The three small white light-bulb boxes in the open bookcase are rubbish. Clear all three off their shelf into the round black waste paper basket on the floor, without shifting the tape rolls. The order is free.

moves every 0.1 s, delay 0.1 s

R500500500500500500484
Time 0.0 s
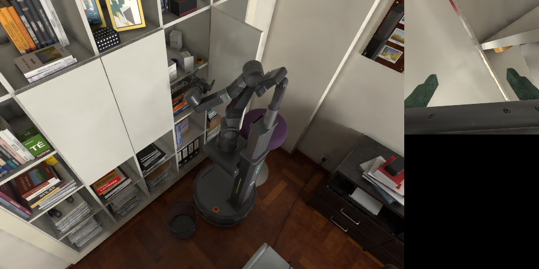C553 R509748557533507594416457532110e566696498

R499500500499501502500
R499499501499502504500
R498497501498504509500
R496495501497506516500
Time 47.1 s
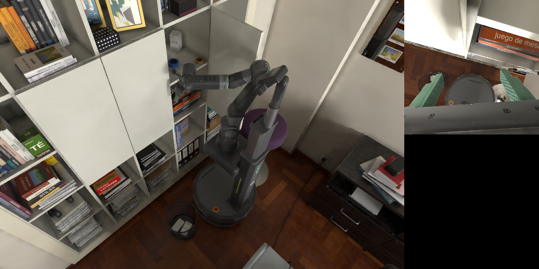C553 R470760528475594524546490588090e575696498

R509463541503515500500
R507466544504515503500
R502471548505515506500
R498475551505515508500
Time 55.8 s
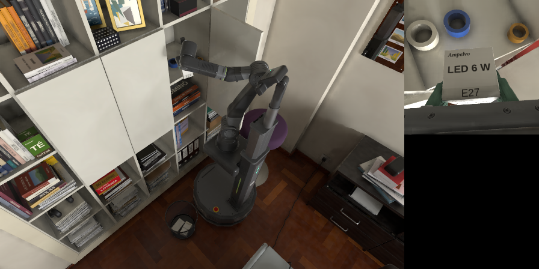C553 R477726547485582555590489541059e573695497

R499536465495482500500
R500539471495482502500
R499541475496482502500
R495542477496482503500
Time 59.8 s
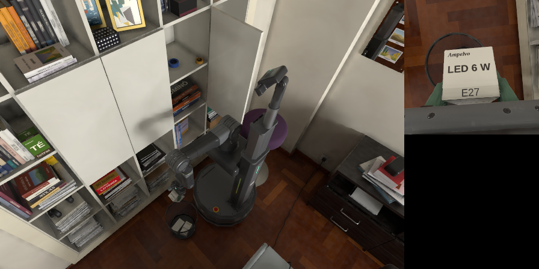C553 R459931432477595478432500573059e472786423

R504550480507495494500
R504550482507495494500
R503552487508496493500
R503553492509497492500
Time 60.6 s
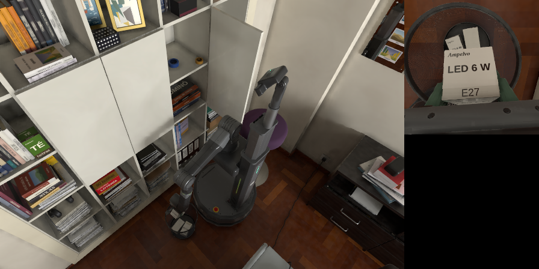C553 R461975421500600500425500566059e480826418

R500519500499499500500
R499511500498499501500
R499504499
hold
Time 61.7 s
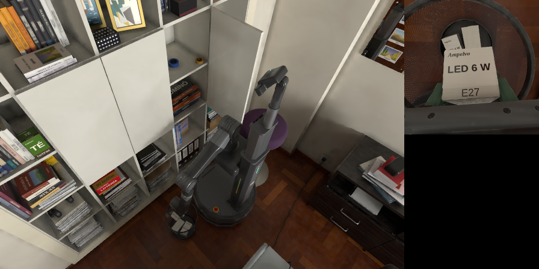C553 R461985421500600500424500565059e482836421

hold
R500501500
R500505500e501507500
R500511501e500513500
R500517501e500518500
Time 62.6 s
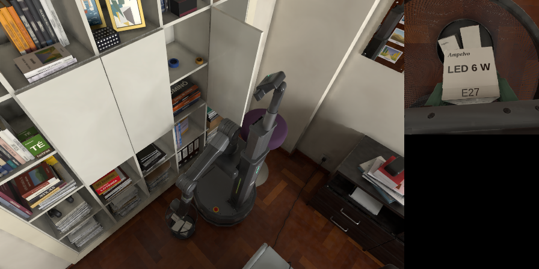C553 R461996422500600500424500565059e482847421

R500518500e500520500
R500518500e500520500
R500517500e500518499
R500518500e500519499
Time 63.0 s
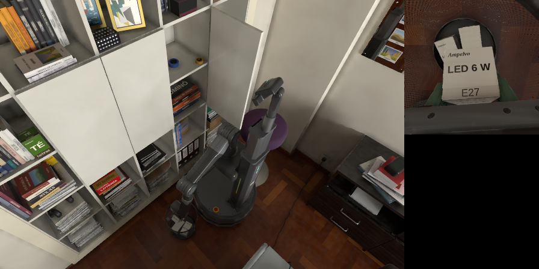C553 R461999422500600500424500565059e482855421

R500520500e500521500
R500521500e500522500
R500521501e500523500
R500520501e500521500
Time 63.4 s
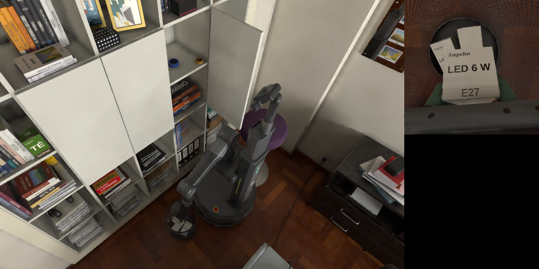C553 R461999421500600500424500565059e482864421

R500520500e500521500
R500520500e500522500
R501518500e500519499
R500513500e499514498
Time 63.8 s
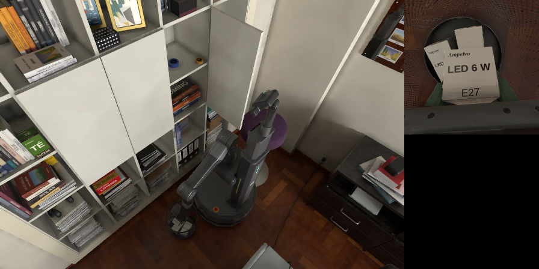C553 R461999422500600500424500565059e482874421

R500507500e498509499
hold
hold
hold
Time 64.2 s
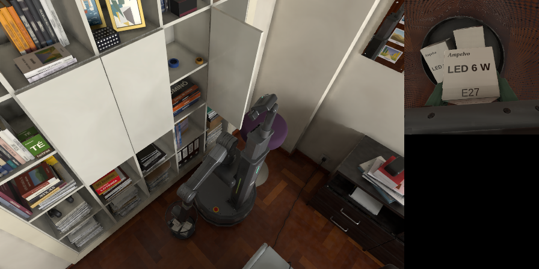C553 R461999421500600500424500565059e482877421

hold
hold
R500500500500500500521
hold
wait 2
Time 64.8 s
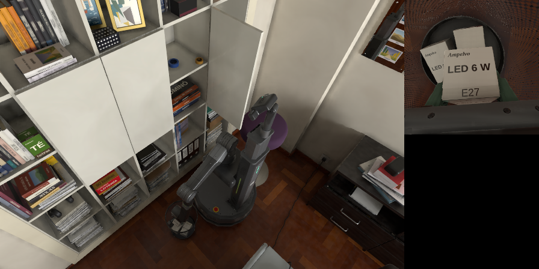C553 R461999421500600500424500565067e482877421

hold
hold
R500497501
R500493501
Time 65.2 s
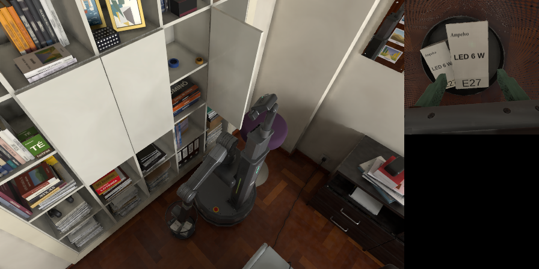C553 R461999421500600500424500565080e482877421

R500487500
R500480500
R500472500
R500464500
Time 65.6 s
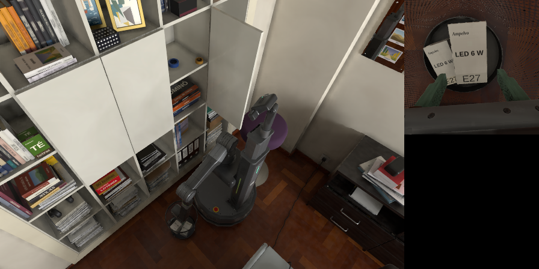C553 R461999422500600500424500565080e481872419

R500457500
R500452500
R500450500500500500530
R500450500
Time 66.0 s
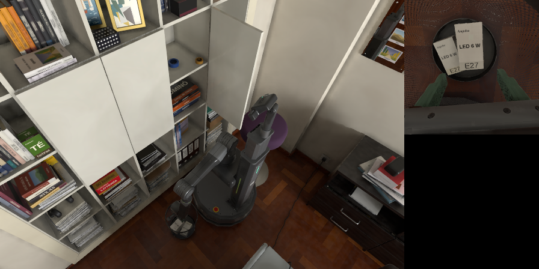C553 R461999422500600500424500565080e478853417

R500450500
R500450500
R500454501
R500459501
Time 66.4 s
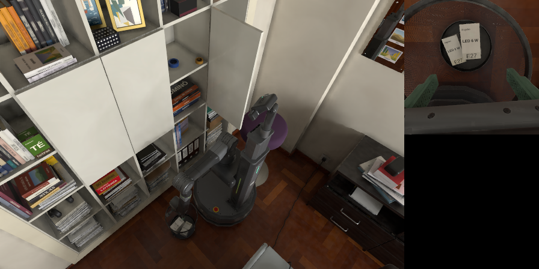C553 R461981421500600500424500565110e478832416

R500466500
R500472500
R500480501
R500487501
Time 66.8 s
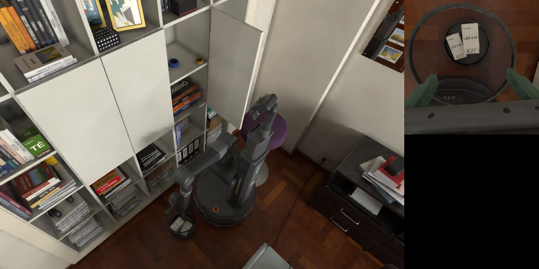C553 R461966421500600500424500565110e480816418

R500493500
hold
hold
hold
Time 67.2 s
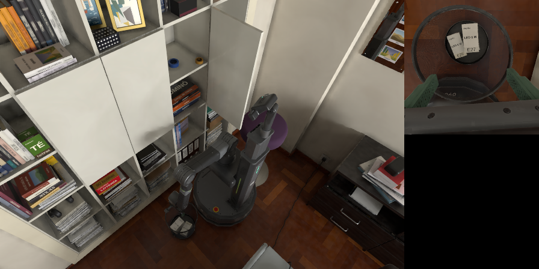C553 R461962422500600500424500565110e480813419

hold
hold
hold
hold
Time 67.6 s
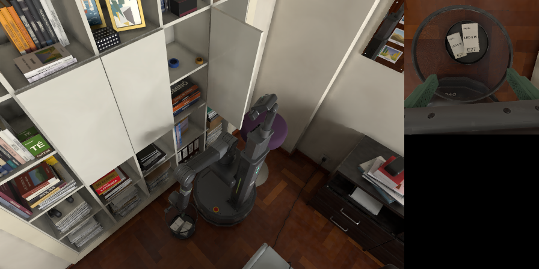C553 R461962422500600500424500565110e480813419

hold
hold
hold
hold
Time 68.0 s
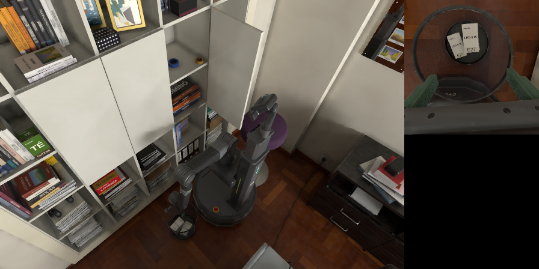C553 R461962422500600500424500565110e480813419

done
